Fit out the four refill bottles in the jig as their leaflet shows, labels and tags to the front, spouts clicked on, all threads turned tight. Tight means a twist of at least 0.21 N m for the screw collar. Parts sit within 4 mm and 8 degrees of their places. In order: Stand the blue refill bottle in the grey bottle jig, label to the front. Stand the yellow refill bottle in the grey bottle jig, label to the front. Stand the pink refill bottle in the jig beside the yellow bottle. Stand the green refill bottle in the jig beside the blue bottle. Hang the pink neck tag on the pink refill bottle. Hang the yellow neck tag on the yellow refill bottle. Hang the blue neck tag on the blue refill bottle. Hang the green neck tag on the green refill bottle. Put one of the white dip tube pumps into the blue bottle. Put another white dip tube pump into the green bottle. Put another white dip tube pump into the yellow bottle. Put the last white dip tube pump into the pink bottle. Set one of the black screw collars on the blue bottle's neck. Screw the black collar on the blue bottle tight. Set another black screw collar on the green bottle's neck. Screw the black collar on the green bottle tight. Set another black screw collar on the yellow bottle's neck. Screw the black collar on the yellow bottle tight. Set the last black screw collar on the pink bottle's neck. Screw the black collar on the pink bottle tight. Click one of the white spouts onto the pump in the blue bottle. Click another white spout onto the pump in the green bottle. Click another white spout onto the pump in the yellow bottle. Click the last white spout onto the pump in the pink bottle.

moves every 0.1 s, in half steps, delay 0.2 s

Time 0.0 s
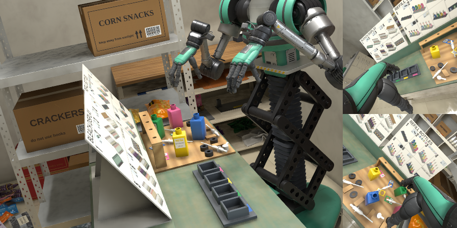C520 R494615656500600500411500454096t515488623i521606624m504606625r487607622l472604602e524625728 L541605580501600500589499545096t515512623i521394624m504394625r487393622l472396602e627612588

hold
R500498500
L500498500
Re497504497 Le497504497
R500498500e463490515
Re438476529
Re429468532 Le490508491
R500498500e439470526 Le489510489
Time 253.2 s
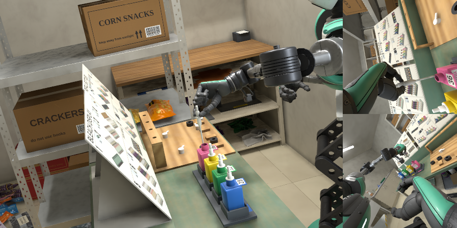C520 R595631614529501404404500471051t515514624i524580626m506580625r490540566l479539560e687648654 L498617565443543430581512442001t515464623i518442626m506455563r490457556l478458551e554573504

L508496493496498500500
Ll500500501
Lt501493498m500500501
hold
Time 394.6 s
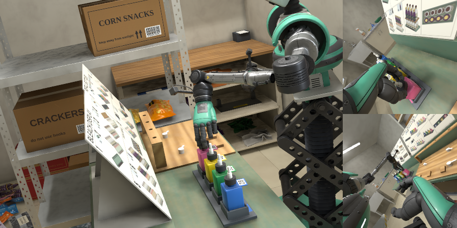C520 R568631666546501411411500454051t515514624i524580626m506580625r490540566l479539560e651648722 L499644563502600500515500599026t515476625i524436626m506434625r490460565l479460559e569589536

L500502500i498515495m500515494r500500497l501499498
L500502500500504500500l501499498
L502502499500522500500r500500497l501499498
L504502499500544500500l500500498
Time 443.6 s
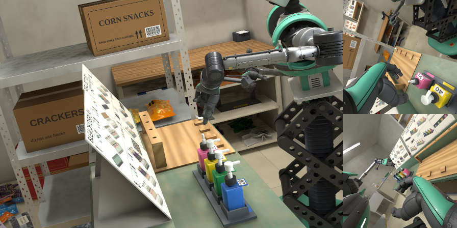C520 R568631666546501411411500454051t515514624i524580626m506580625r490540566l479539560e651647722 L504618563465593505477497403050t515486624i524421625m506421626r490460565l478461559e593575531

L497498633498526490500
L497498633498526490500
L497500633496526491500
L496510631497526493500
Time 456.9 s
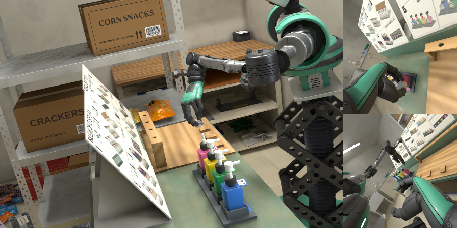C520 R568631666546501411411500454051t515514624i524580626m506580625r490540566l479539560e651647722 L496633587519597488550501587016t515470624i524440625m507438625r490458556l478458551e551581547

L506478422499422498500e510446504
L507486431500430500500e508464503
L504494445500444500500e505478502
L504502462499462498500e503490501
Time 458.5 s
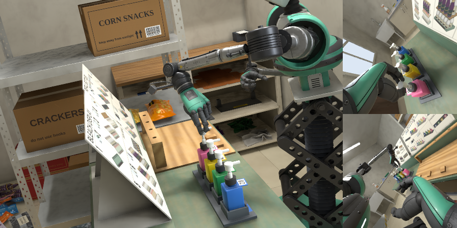C520 R568631666546501411411500454051t515514624i524580626m506580625r490540566l479539560e651648722 L499632563520598503468503595016t515470624i524440625m506438625r490457556l478458551e554567547

hold
hold
L500502500500504500500t501480493i498510497m500510496l500500501
L500504500500506500500t502475491i498512496m500512495
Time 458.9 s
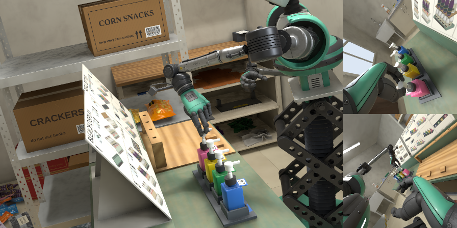C520 R568631666546501411411500454051t515514624i524580626m506580625r490540566l479539560e651648722 L499632563520598503468503595016t515470624i524440625m506438625r490457556l478458551e554567547

L500508500500506500500t502474490i498513495m500513494
L500508500l501500500
L500510500
L502516499
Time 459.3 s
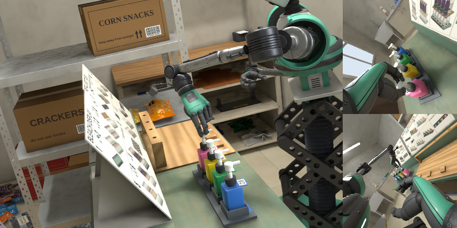C520 R568631666546501411411500454051t515514624i524580626m506580625r490540566l479539560e651648722 L499633563520598503472503596014t515469624i524441625m506438625r490457556l478458551e554567547

L502522499
L502526499
L502528499
L501530497
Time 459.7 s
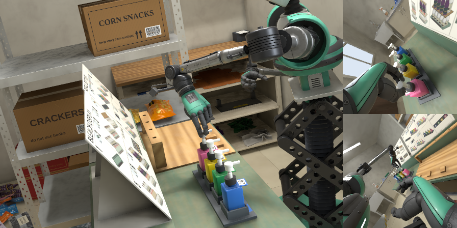C520 R569631666546501411411500454051t515514624i524580626m506580625r490540566l479539560e651648722 L498634563519598502472503596014t514469624i524441625m506438625r490457556l478458551e554568547

hold
L501526497
L501516497
L501504497
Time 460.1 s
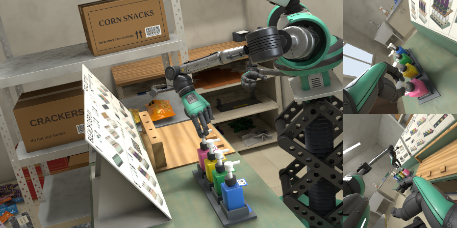C520 R569631666546501411411500454051t515514624i524580626m506580625r490540566l479539560e651648722 L498634564519598502472503596014t514468623i524441625m506437624r490457556l478458551e553568547

L502496499
L502490499
L502486499
L500486500
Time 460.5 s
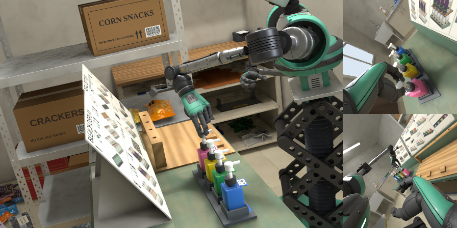C520 R568631666546501411411500454051t515514624i524580626m506580625r490540566l479539560e651648722 L499634563520598503472503596014t514469624i524441625m506437624r490457556l478458551e554568547

Le503490501
hold
L500498500
hold
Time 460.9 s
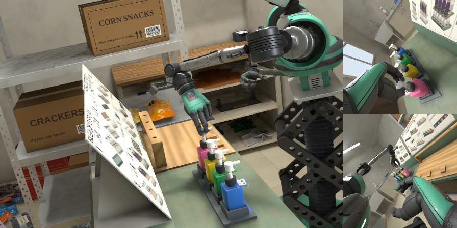C520 R568631666546501411411500454051t515514624i524580626m506580625r490540566l479539560e651648722 L499632563520598503472503596014t514469624i524441625m506438624r490457556l478458551e554567547

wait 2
L500504500
L500508500
L500510500
L500506500
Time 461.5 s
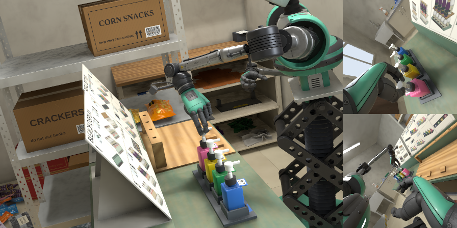C520 R568631666546501411411500454051t515514624i524580626m506580625r490540566l479539560e651648722 L499632563520598503472503596014t514469624i524441625m506438624r490457556l478458551e554567547

hold
L500500500
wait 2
L500502500t501487496i499506498m500507497
L500504500t499500500i500501500m500501500
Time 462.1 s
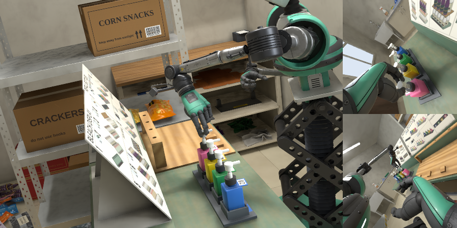C520 R568631666546501411411500454051t515514624i524580626m506580625r490540566l479539560e651648722 L499633563520598503472503596014t514469624i524441625m506438624r490457556l478458551e554567547

Lt500501500i500499500m500499500
L500500500t500501500i500498500m500498500
Lt500501500i500497500m500498500
Lt500502500i500497500m500497500
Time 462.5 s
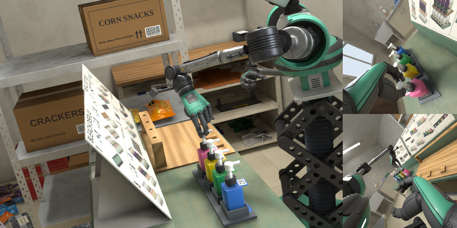C520 R568631666546501411411500454051t515514624i524580626m506580625r490540566l479539560e651648722 L499634563520598503471503596018t514471624i525439625m506436625r490457556l478458551e554567547

L501494502500502500500t500508500i499490500m500491500r500502503l500502502
L502486506499506503500t501513500i499485500m500486500r500501503l501503503
L507472517498518505500t501517500i499481500m500483500r500502507l500502505
L510460530499532509500i500486500
